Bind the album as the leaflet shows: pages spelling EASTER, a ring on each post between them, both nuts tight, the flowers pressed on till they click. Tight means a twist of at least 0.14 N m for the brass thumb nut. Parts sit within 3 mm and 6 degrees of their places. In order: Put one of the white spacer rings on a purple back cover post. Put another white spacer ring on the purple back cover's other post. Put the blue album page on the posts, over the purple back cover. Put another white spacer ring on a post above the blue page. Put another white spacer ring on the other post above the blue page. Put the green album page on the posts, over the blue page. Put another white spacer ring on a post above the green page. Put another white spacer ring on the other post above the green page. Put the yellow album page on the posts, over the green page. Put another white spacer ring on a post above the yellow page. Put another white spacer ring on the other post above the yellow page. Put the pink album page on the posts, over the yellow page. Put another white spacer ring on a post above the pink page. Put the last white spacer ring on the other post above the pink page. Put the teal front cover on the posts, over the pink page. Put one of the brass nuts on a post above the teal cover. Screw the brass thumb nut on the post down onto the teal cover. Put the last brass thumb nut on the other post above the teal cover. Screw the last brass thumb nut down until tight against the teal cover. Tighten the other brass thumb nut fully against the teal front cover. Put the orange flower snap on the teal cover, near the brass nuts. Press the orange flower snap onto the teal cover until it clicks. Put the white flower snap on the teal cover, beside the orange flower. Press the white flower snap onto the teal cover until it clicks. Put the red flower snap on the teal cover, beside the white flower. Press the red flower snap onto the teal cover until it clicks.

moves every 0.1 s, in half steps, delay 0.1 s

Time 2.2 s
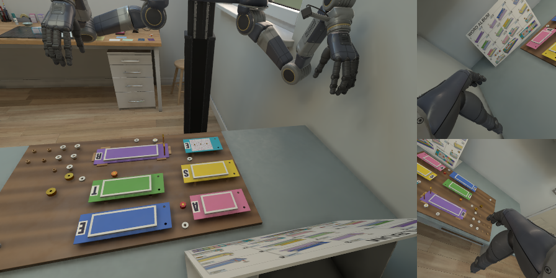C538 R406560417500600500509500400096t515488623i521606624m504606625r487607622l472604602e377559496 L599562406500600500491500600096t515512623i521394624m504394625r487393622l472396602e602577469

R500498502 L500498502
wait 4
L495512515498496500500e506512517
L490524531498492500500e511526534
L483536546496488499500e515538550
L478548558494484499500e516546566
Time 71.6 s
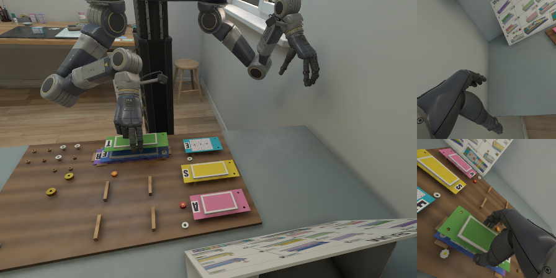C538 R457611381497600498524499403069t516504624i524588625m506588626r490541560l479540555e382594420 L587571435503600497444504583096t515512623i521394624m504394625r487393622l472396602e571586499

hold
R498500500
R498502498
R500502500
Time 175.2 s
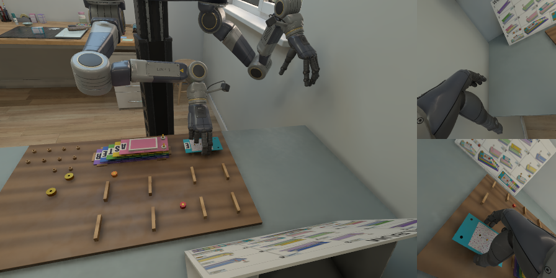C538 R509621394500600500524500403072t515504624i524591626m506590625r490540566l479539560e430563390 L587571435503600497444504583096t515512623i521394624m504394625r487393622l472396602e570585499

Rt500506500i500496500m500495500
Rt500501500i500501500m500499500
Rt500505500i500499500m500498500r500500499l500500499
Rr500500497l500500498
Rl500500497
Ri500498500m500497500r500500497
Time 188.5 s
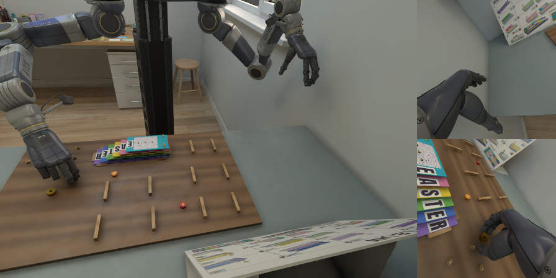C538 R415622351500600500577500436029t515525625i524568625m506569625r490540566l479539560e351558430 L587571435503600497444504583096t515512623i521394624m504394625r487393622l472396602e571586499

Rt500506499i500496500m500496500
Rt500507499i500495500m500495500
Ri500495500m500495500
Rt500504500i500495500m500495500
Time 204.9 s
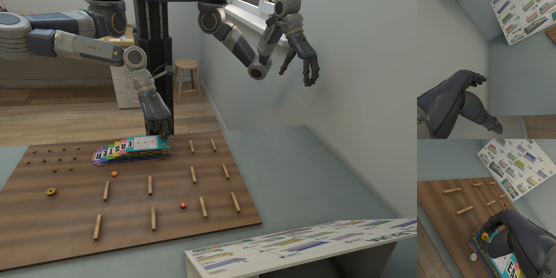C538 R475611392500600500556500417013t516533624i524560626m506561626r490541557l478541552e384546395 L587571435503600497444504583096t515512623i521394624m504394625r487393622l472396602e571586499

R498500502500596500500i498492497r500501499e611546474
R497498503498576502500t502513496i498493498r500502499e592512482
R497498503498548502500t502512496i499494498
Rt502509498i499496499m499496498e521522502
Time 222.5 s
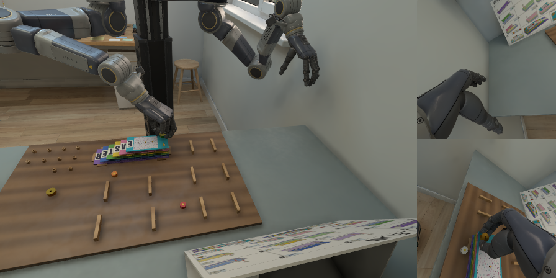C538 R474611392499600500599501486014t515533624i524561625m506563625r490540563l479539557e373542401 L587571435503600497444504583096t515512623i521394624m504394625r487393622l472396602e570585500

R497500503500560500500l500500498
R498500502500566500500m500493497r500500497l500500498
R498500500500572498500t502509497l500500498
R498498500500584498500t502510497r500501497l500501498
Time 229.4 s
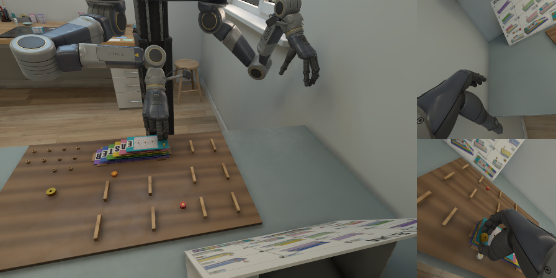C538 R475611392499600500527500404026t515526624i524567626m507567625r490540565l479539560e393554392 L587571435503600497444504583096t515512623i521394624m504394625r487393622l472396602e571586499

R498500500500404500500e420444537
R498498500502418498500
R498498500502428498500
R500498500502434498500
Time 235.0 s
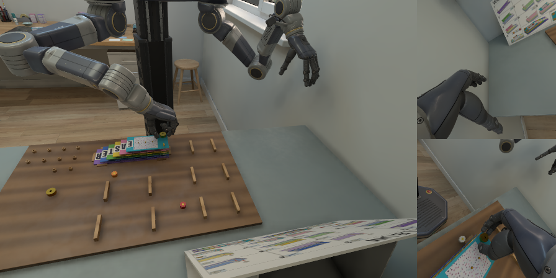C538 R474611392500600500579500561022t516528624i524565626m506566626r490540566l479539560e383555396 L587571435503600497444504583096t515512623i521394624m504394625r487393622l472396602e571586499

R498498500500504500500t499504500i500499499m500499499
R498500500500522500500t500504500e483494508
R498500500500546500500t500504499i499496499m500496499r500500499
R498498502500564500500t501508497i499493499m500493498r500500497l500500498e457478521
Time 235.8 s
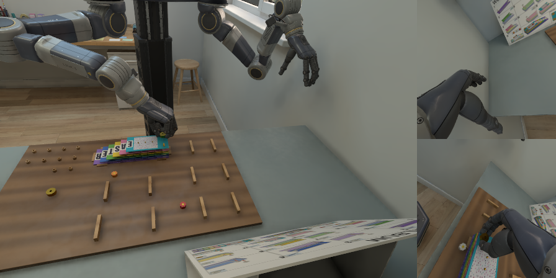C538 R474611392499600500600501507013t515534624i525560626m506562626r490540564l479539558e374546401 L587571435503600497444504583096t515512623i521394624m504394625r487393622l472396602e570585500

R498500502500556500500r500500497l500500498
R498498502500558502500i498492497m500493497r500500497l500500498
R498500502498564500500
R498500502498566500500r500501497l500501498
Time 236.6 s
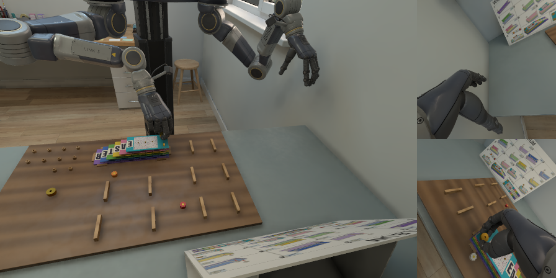C538 R475611392500600501558501419012t515534624i525560625m506562625r490541557l479540552e382550396 L587571435503600497444504583096t515512623i521394624m504394625r487393622l472396602e571586499

R498500502498596500500
R498500502500580502500r500502499l500501499e594522482
R498500502500554502500t501507498i499496499m500496499r500501500e568490485
R498498502498526502500t500501500i500499500m500499500r500499500l500499500e536474488
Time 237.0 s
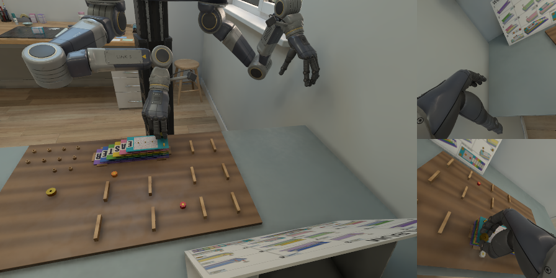C538 R475611392501600500492500400012t515533624i525560625m506561625r490542557l478542552e404559390 L587571435503600497444504583096t515512623i521394624m504394625r487393622l472396602e571586499

R497498503500508500500t500499500i500501500m500501500l500499501
Rt500497500i500503500m500503500r500499500
Rt500497500i500504500m500504500
Rt500496500i500504500m500504500
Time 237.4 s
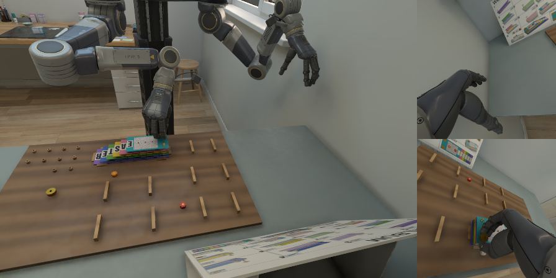C538 R475611392500600500480500402017t515531624i525562626m506563625r490541557l478541552e409556388 L587571435503600497444504583096t515512623i521394624m504394625r487393622l472396602e571586499

Rt500498500
R500500500t500498500i499503500r500500502l501500502
Rr500501504
Rr500500505l501497503
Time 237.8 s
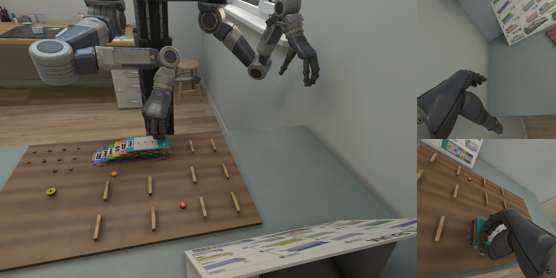C538 R475611392500600500480500402024t515528624i525566626m506567626r490541557l478541552e409556388 L587571435503600497444504583096t515512623i521394624m504394625r487393622l472396602e571586499

R498498502500494500500t500499501m501500500l501498503
R498498502500486500500l501499503
R496500501500468500500t500499500r500500502e467476501
R496500501500448500500r500500502l500500502
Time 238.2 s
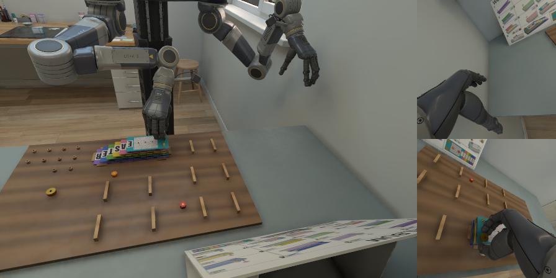C538 R475611392500600500485500401026t515527625i524567626m506567626r490541562l479539556e408555388 L587571435503600497444504583096t515512623i521394624m504394625r487393622l472396602e571586499

R496498501500426500500r500500502l500500502e417464516
R496498501500408500500r500500502e391454527
R496500501500398500500r500500502l500500502e392448539
R496500501500398500500e405438543
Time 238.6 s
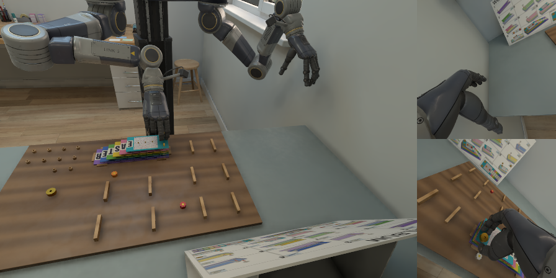C538 R475611392499600500538500407026t515526624i524567626m507567626r490541565l479539559e391547392 L587571435503600497444504583096t515512623i521394624m504394625r487393622l472396602e571586499

R496498501502414498500
R498498500502434498500
R500498500502446498500
R500498498502450498500e500460508
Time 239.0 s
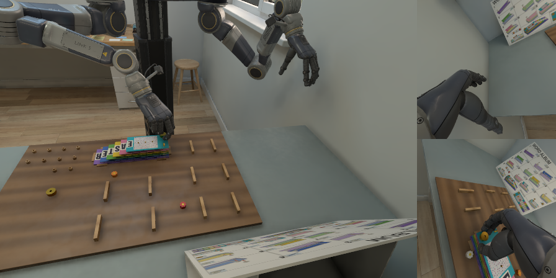C538 R474611392499600500586501449026t515526624i524567626m507567625r490541566l478539560e377534399 L587571435503600497444504583096t515512623i521394624m504394625r487393622l472396602e570586499

R500498498500450498500e497484505
R500498498500450500500e494518501
R498498500500450500500e484562501
R498498502500448500500e480596502
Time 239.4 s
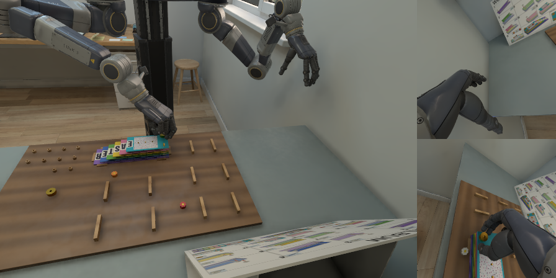C538 R474611392499600500599501489026t515526624i524567626m507567625r490541566l478539560e375535400 L587571435503600497444504583096t515512623i521394624m504394625r487393622l472396602e571586499

R498500502500436500500e498618500
R500500502500416500500
R500500502500410500500
R500500500500422500500
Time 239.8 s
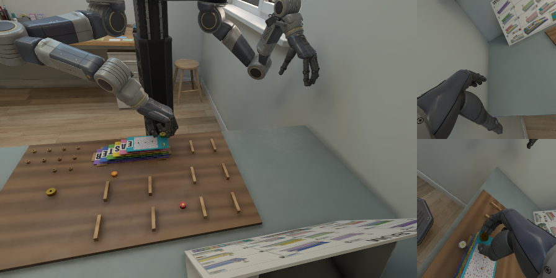C538 R474611392500600500594500533026t515526624i524567626m507567625r490541566l478539560e377551400 L587571435503600497444504583096t515512623i521394624m504394625r487393622l472396602e570585499

R500498502500446500500t500505500i500494500m500494500
R500498502500474500500
R498500500498492500500i500494500m500494500
Rt500504500i500493499m500499499
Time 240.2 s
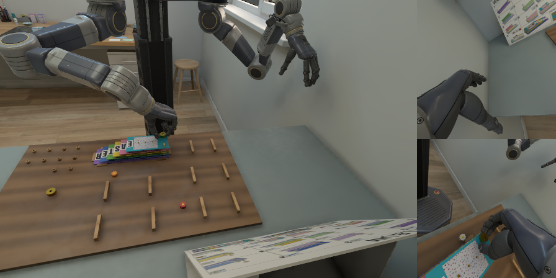C538 R474611392500600500573500569019t515530624i524563626m507564626r490541566l478539560e385555395 L587571435503600497444504583096t515512623i521394624m504394625r487393622l472396602e570585500

R498500500500514500500t500504500
R498500500500538500500t501500500i499498499m500498499e470490513
R496500501500560500500t501505499i499497499m499495499r500500499l501500499
R496498501500576500500t502511497i498495499m499492498r500500497l501500497e452474525
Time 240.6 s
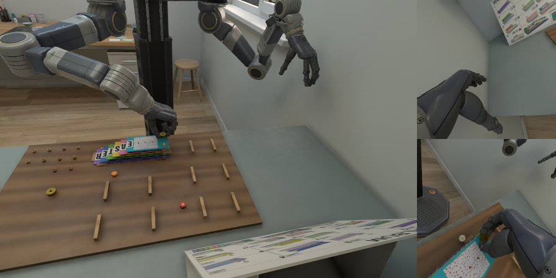C538 R474611392500600500584500554016t515531625i524560626m507564626r490541566l478539560e380554398 L587571435503600497444504583096t515512623i521394624m504394625r487393622l472396602e571586499

R498498500498584500500t501514496i498493498m499490497e456448522
R498500500498576500500i498492497m500491496r500500497l501500497e472434512
R498500500500564498500t501512496r500500497l501500497
R496500501500558498500e502444502
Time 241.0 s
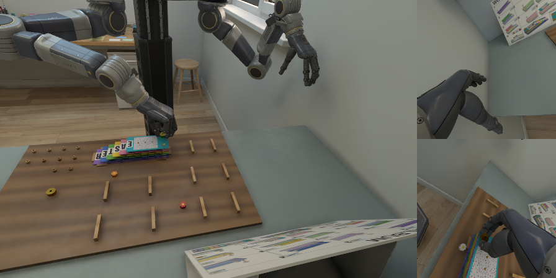C538 R474611392499600500600501506013t515533624i524560626m506562626r490541563l479539557e374545401 L587571435503600497444504583096t515512623i521394624m504394625r487393622l472396602e570585500

R496498501500556500500r500500497l500500498
R496498501500558500500l500500498
R497500503498560500500r500501497l500500498
R498500500498562500500
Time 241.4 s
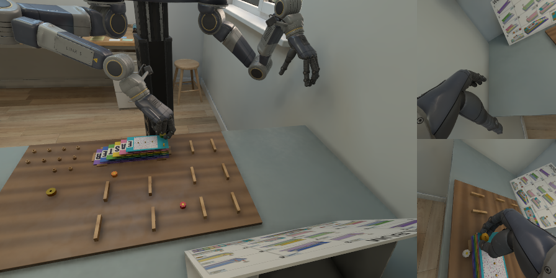C538 R475611392500600501593500464013t515533624i524560625m506562626r490540560l479539554e374537401 L587571435503600497444504583096t515512623i521394624m504394625r487393622l472396602e571586499

R498498500500574500500t501511496r500501498l500501499
R498498500500592500500t501509497i499494498m500492497r499501498l500501499e564562466
R498498500498604500500t500511497i498493498l500501499
R500500500498608500500t500512496r500501499l500501499e622554460
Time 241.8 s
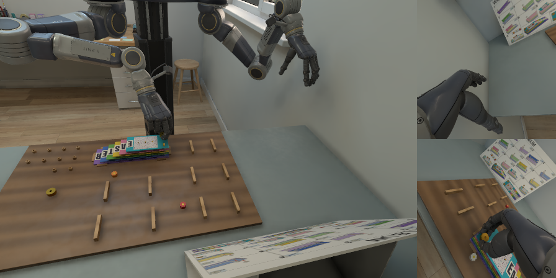C538 R475611392500600501559501419013t515533624i524560625m506562625r490542557l479540552e382549396 L587571435503600497444504583096t515512623i521394624m504394625r487393622l472396602e571586499

R498500500498598502500r500501499
R496498501498580502500l500501499e596520482
R497498503500554502500t501506498i499497499m500496499e567488486
R496498501500526502500t501500500i501500500m500499500r500499500l500499500e530476489
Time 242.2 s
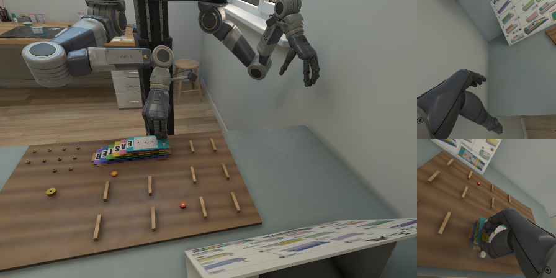C538 R475611392500600500491500400013t514533624i524559625m507562625r490543556l478541551e405558389 L587571435503600497444504583096t515512623i521394624m504394625r487393622l472396602e570586499

R496498501500492500500t500498500i500502500m500501500l500499501e499460494
R497498503500460500500t500498500i500503500m500503500e467456499
R494498501500432500500t500497500i499504500m500504500
R496500501500410500500t500496500i500506500m500505499r500499502l501500502
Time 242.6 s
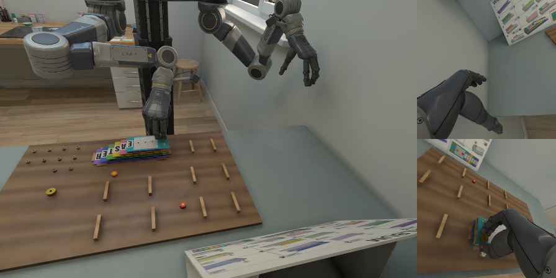C538 R475611392500600500494500400018t515530624i524562626m507564626r490542556l478540551e406551388 L587571435503600497444504583096t515512623i521394624m504394625r487393622l472396602e571586499

R496500501500396500500i500505500m500503499r500499504
R497498503502390500500i500503500m500501500l501499505e387444546
R497498503502402498500r500500506l500499503
R498498500500426498500r500500505
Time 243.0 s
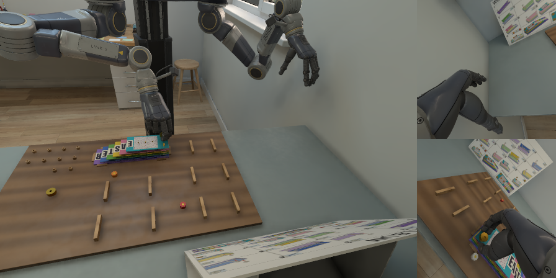C538 R474611392499600500563501422026t515527624i524567626m507568625r490541560l479540554e383541395 L587571435503600497444504583096t515512623i521394624m504394625r487393622l472396602e570585499

R500498498500440498500r500500504l500500502
R500498498502446498500e492454512
R498498498502448498500r500500502e492484510
R498498500500448498500l501500502e491510506
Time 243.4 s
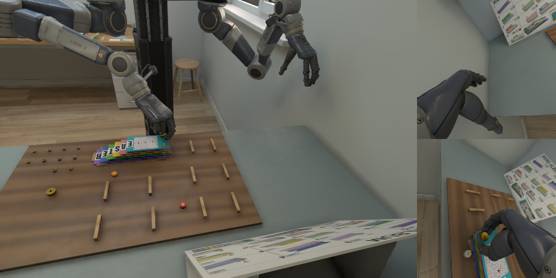C538 R474611392499600500593501462026t515526624i524567626m507568626r490540565l478539557e377530400 L587571435503600497444504583096t515512623i521394624m504394625r487393622l472396602e570585500

R500498500500448498500e490540500
R500498500500448500500e486578501
R500500502500440500500l500500501e494610499 Le500500500
R500500502500422500500e517622494
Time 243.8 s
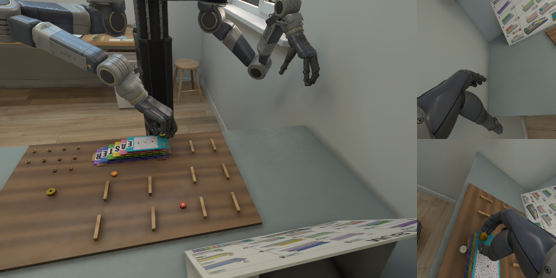C538 R474611392499600500600501500026t515526624i524567626m507568626r490540566l479539559e375538400 L587571435503600497444504583096t515512623i521394624m504394625r487393622l472396602e571586499

R498500500500410500500
R498502502500418500500
R500498502500436500500t500504501i500494500m500494500
R500498502500464500500
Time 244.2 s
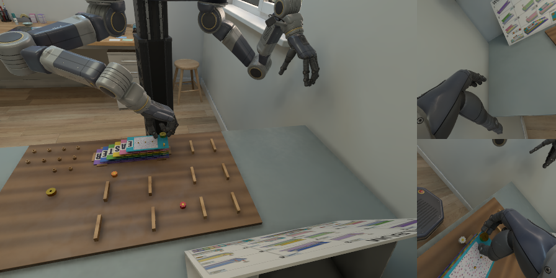C538 R474611392500600500583500556026t515526624i524567626m507567626r490540566l479539560e381556397 L587571435503600497444504583096t515512623i521394624m504394625r487393622l472396602e570585499

Rt500505500i500494500m500494500
Rt500506499i500494499m500499499
R498500500498506502500t500506500i500494500e498490498
R498500500498530500500t501502499i499498499m500496498e479490508
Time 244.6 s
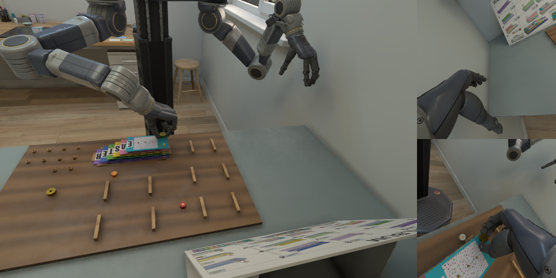C538 R474611392500600500573499569016t515531625i524561626m507563626r490540566l479539560e385557396 L587571435503600497444504583096t515512623i521394624m504394625r487393622l472396602e571585500

R496500501500556500500t501507498i499496499m499493498r500500498l500500499
R496500501500576500500t502510497i498495498m499492498r500500497l501500497e447484528
R498500500498588500500t502512496i499494498m499491497e453438520
R498500500498580500500t502513496i498493497r500500497l501501497e475400507
